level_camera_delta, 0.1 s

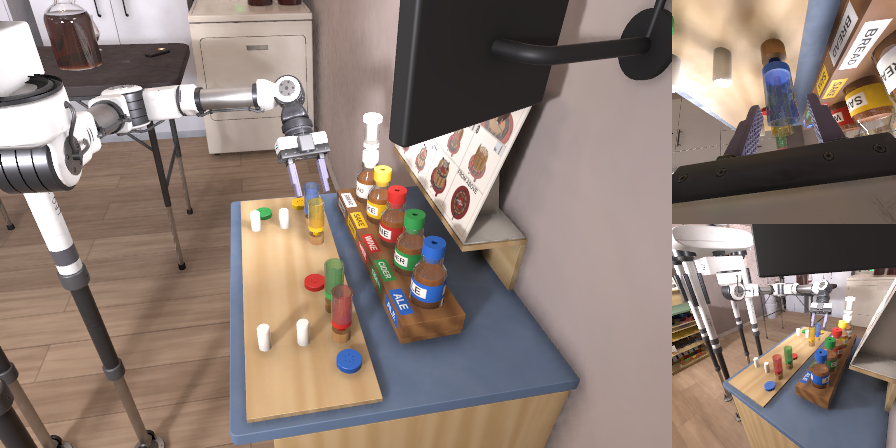R -49 507 894, 24 77 -59, 93 0 37, 53. Base. Camera 606, 0 56 83, 100 -1 0

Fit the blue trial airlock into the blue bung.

R500500500500500500477 B500500500
